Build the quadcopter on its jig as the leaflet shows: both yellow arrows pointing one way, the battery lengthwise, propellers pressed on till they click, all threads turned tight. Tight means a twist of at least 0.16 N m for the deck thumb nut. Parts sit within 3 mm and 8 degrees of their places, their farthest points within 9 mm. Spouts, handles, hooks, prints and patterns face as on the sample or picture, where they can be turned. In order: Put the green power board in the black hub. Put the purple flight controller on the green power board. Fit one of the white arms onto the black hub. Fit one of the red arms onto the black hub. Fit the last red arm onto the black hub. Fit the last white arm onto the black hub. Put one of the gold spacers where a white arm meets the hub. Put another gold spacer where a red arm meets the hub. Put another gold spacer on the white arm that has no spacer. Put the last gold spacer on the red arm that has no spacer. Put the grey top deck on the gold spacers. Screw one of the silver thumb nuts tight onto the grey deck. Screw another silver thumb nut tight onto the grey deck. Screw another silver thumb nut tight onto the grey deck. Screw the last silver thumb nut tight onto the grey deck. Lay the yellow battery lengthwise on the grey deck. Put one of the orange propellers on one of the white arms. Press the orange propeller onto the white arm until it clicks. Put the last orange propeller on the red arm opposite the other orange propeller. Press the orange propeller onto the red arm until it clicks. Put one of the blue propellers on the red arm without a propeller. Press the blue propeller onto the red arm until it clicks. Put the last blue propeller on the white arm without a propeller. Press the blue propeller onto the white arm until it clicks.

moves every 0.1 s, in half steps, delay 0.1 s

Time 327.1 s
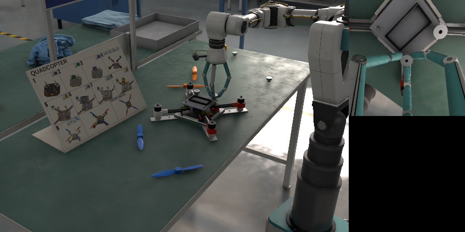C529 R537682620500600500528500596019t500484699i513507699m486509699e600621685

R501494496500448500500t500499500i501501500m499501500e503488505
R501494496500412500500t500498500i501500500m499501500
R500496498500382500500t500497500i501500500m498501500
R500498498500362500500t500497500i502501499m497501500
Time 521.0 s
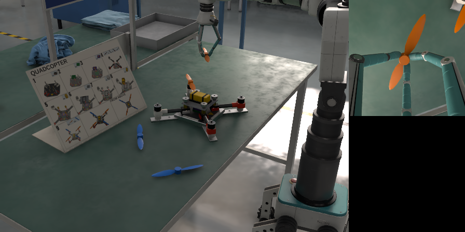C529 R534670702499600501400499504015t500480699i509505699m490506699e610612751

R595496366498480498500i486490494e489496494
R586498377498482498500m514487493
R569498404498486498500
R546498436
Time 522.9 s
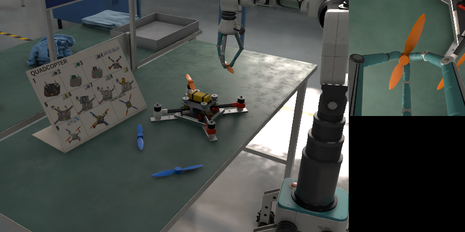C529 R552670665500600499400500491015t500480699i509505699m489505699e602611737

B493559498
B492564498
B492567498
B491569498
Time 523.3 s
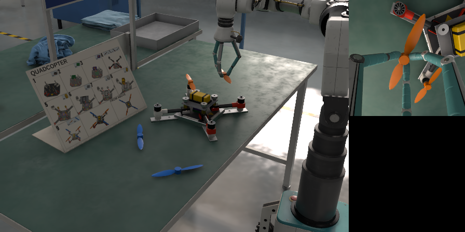C529 R546669640500600500400500491015t500480699i509505699m489505699e597611713

B491570498
B491569498
Ri489491495m513486493 B492566498
B493562499
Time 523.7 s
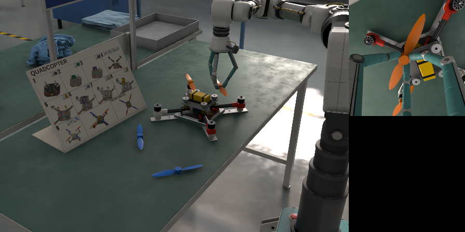C529 R539669612500600500400500492015t500480699i509505699m489505699e591611685

B493557499
B494550499
B495542499
B496533499
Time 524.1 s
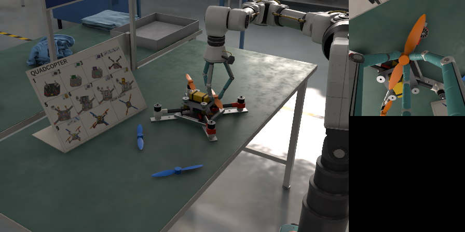C529 R533669588500600500400500492015t500480699i509505699m489505699e587611662

B497524499
B498514499
hold
hold
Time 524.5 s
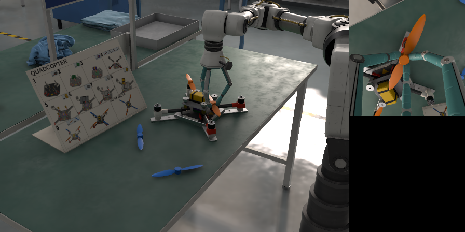C529 R530669578500600500400500493015t500480699i509505699m489505699e584611652

hold
hold
Rt500515495i490490495
hold
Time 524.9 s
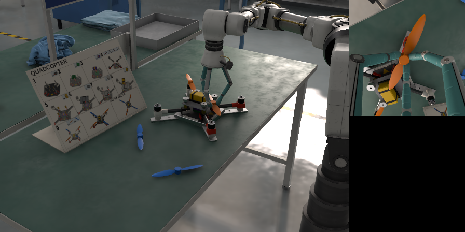C529 R531670579500600500400500493015t500480699i509505699m489505699e585611652

hold
hold
hold
hold
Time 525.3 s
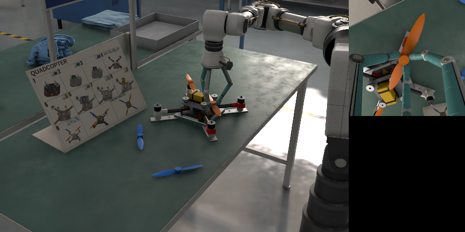C529 R530669578500600500400500492015t500480699i510504699m489505699e584611651

R500498492
R498496487
R498496481500498500500
R498498479
R500498482
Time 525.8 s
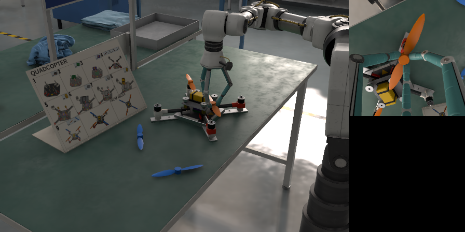C529 R530669577500600500400500492015t500480699i510504699m489505699e583611650

Ri490491496
hold
hold
R500498498
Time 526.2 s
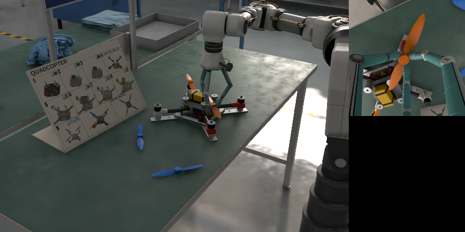C529 R530669575500600500400500492015t500480699i510504699m489505699e581611649

hold
R498498498
R499498496
hold
hold
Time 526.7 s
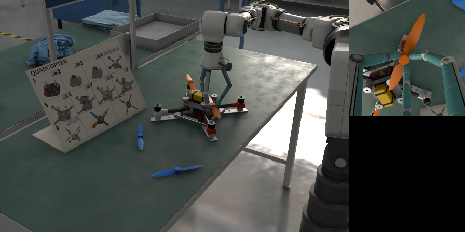C529 R530669575500600500400500492015t500480699i510504699m489505699e581611649

hold
R500502498
R500510500500502500500
R500526500
R502542498
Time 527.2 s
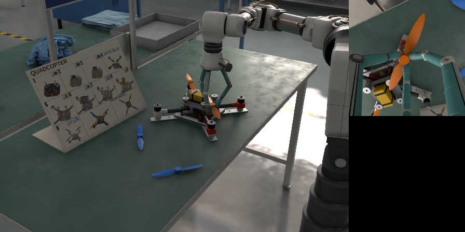C529 R529670575500600500400500492015t500480699i510504699m489505699e581611649

R502552498
R502554498
R500548498
R501538496
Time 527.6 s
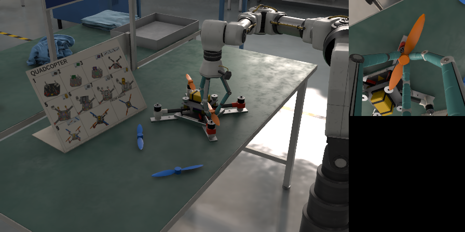C529 R530678575500600500400500493015t500480699i510504699m489505699e582616649

R501526496
R501514496
hold
R500500498
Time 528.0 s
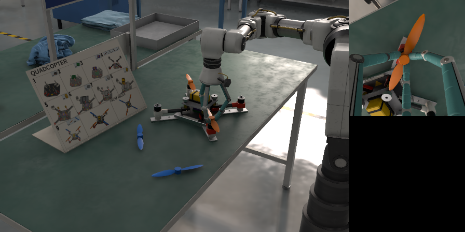C529 R529683575500600500400500493015t500480699i510504699m489505699e582619649

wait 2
R500500498
R500502498
R500504498
R502504498
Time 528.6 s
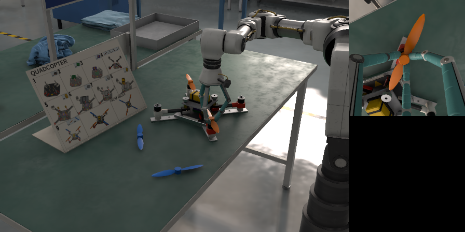C529 R529684575500600500400500493015t500480699i510504699m489505699e582620649

hold
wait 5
R503500496
hold
hold
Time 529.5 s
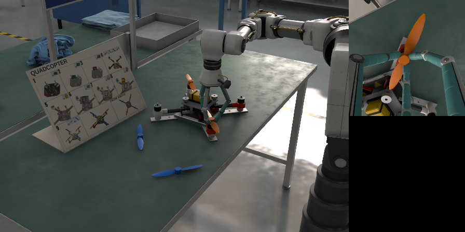C529 R529685575500600500400500493015t500480699i510504699m489505699e583620649

Rt500508498i495495498m506493497
Rt500499500i500500501m501500500
Ri501500500m499500500
Rt500499500i501501500m498500500
Rt500498500i502501499m498500500
Rt500497500i502501500m497501500
Rt500494500i508505500m490505500
Rt500496500i509506500m489506500
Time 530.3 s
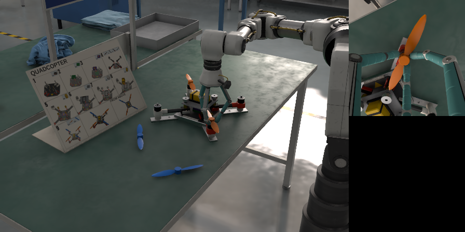C529 R530685575500600500400500493024t500476699i513506699m486508699e583620649

Rt500499501m494504500
Rt500502501m499501500
Rt500503500
Rt500502500
hold
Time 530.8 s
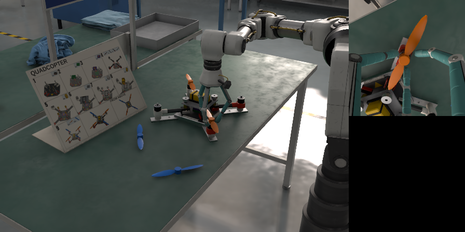C529 R530685575500600500400500493037t500475699i522512699m478512700e583620649

hold
R501488496
R501478496
R498468498
R494466499
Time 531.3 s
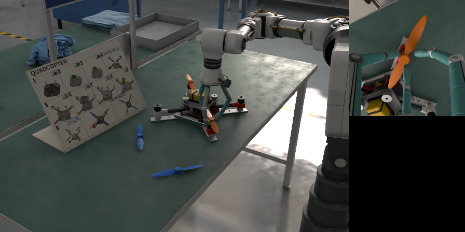C529 R530683575500600500400500493037t500475700i522512699m478512700e582620649

R486472499
R478482498
R476494497
R480502496
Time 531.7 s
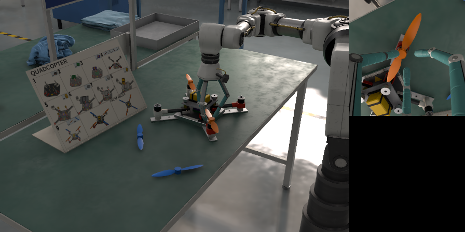C529 R527679575500600500400500493037t500475700i522512699m478512700e581617649

R488510498
R496514497
R500516498500500502500
R500518498
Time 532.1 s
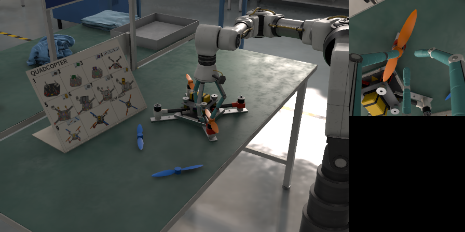C529 R525681575500600500400500493037t500475699i522512699m478512700e580618648

R500522498
R500528498
R500528498
R500530498t500499502
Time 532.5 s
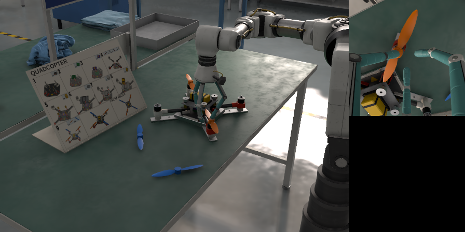C529 R525681575500600500400500492036t500476698i522512699m478512700e580619648

hold
Rt500498503
hold
Rt500497504
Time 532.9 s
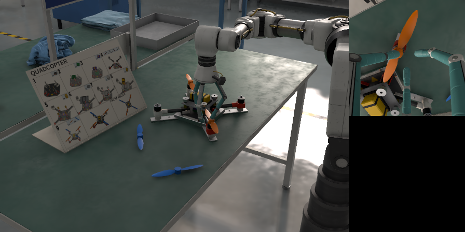C529 R525681575501600500400501492036t500477698i522512699m478512700e580619647

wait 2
R500524498t500496504
R500516498
R500506498
R500496498t500496503e511492508
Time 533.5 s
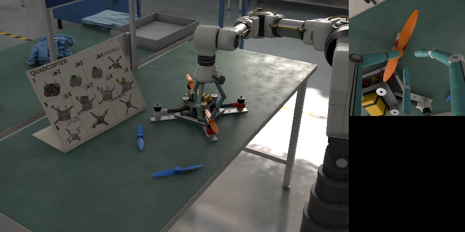C529 R525681575501600500400501492036t500476700i522512699m478512700e579619647

R502484498t500496502
R502474498
R505468497
R503468496t500502498
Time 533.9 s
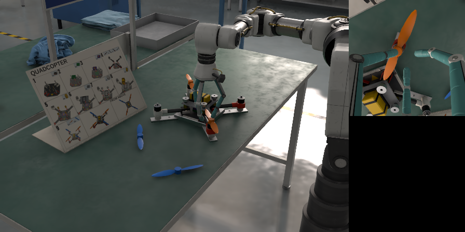C529 R525678575500600499400500493039t500472702i522512699m478512700e580617648

Rt500503497
hold
hold
hold
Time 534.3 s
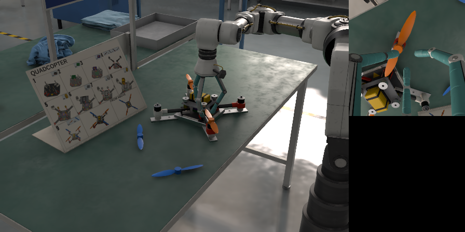C529 R525675575499600499400499493037t500475699i522512699m478512700e580615648

R497498487500506500500t500497500i502502500m498502500
R489498473500518500500
R472498439500542500500m498501500
R454498405500566498500
R437498371500586498500
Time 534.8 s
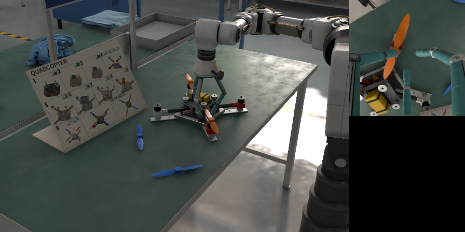C529 R523675572499600499400499502042t500473699i523514699m476514700e576615645

R428500351500598500500
R426506342502606500500e398500371
R426516342502608500500e409502365
R430538353502602502500
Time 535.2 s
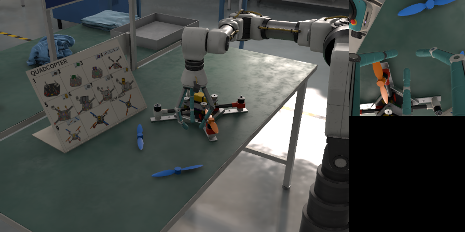C529 R512676549500600500414500551042t500473699i524514699m476514700e559615627

R439554371500588502500
R458556408500564502500
R475540444500540502500
R491522476
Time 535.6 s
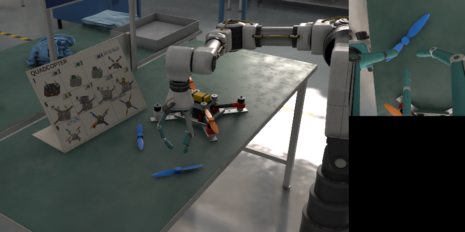C529 R501683527501600501451500587042t500473699i524514699m476514700e548618605

hold
hold
hold
hold
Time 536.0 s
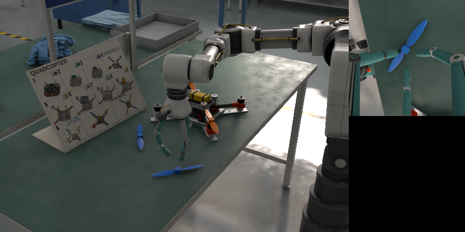C529 R500686524500600501459500591042t500473699i524514699m476514700e547620603

R500504498
R500512498
R500532498
R500548498500500502500
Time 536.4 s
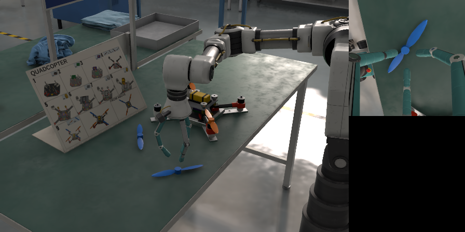C529 R500687524500600500459500591042t500473699i524514699m476514700e547620603

R500558498
R500558498
R500550498
R500538498
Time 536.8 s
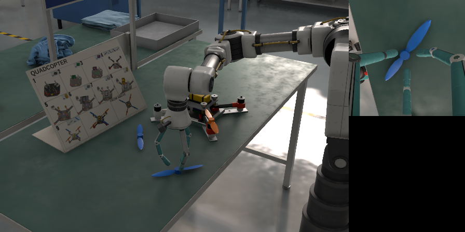C529 R500696524500600500459500591042t500473699i524514699m476514700e548625603

R500524498
hold
R502504498
hold
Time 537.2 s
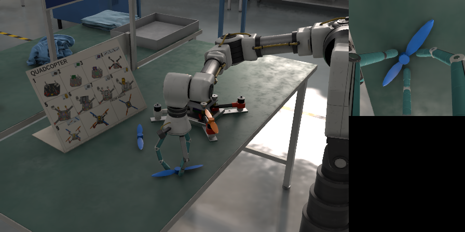C529 R500701524499600500459500591042t500473699i524514699m476514700e548628603

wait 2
Rt500502500i498498500m503499500
Rt500505500i496497500m504498500
Rm504498500
Rt500504500i496498500m504497500
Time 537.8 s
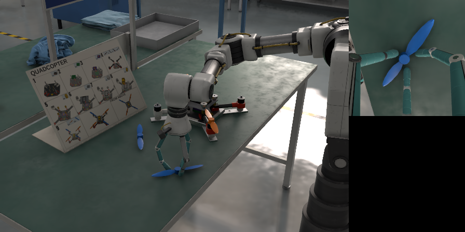C529 R500701525499600500459500591037t500475699i522512699m478513700e549628603

Rt500504500i496498500m504497500
Rt500505500i496498500m504497500
Rt500505500i496498500m504498500
Rt500499500i496497500m505498500
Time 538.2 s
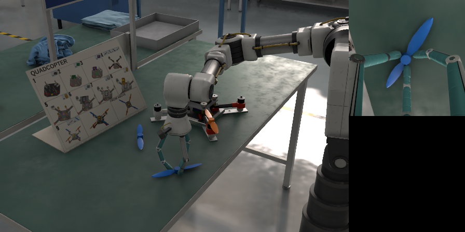C529 R500701525499600500459500591026t500481699i517510699m483510700e549628603

Rt500499500i496497500m505497500
Ri496497500m505497500
Ri495497500m505497500
Ri495497500m505497500
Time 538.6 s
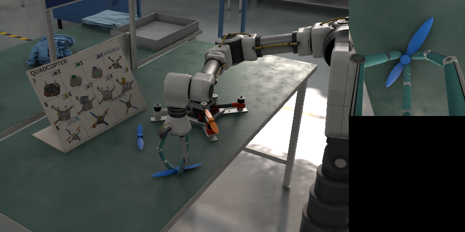C529 R500701525499600500459500591020t500480700i513508700m487508700e549628603

Ri499499499m502499499
Rt500507498i493496497m507496497
Rt500512496i486492494m513492494
Rt500515495i481489492m518489492
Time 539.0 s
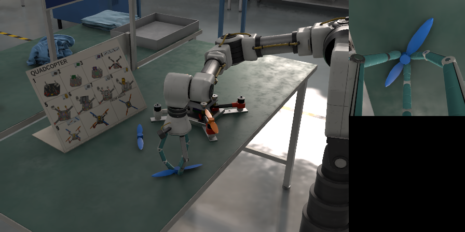C529 R500701525499600500459500591018t500480700i512507700m489507700e549628603

Ri482488492
Ri484487493m517490493
Ri485487493
hold
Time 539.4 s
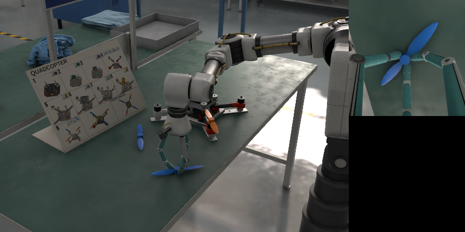C529 R500701525499600500459500591015t500481699i509507699m490506699e549628603

hold
R500492498
R500480498e496486501
R500454498e493470503
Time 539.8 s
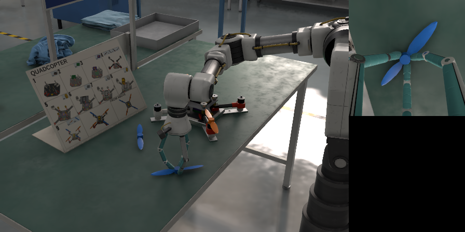C529 R500700525499600500459500591015t500481699i509507699m491506699e549628603

R502426498i485486493
R508398510
R519382526500502498500
R541382559
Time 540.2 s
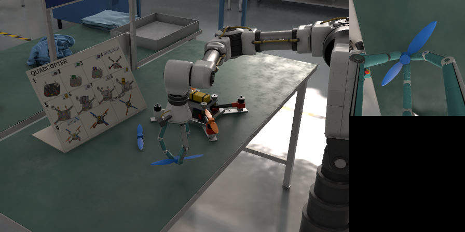C529 R500688525499600500459500591015t500481699i510506700m491506699e548622604

R560390588
R577416614500502500500e559458618
R584444627e577444632
R587470632500504498500e591452633
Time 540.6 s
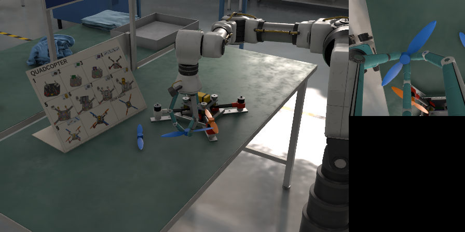C529 R510672540499600500460500592015t500481699i510506700m491506699e553614617

R589486633500504498500e603470627
R589496633i485486492m515490493e612492619
R589498633500504498500
R589500633
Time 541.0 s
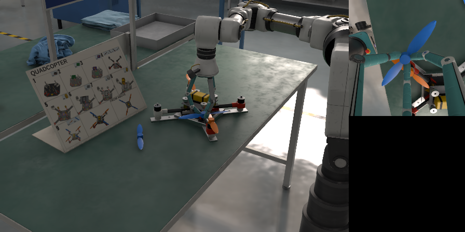C529 R524669563499600499462500592015t500481699i510506699m491506699e569608639

R589498633
R587498632502502498500
R587498632502504498500
R590500631
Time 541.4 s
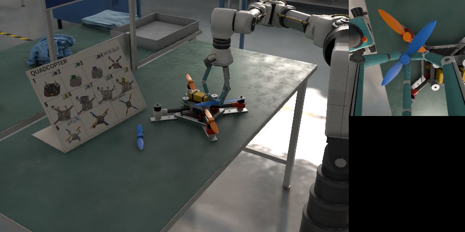C529 R538669586499600499463500593015t500481699i510506699m491505699e592609656

R590498631500504498500
R590498631
R586498630
R578498618502502498500i485485492m514490494
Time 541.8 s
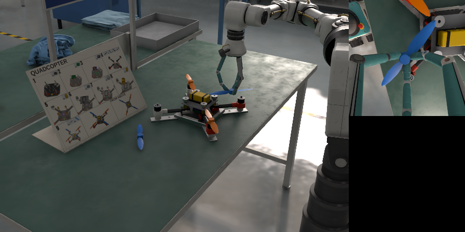C529 R553669608499600499465501594015t500481699i510506699m491505699e620609666

R569498602502504498500
R549496569
R528498541
R513498517
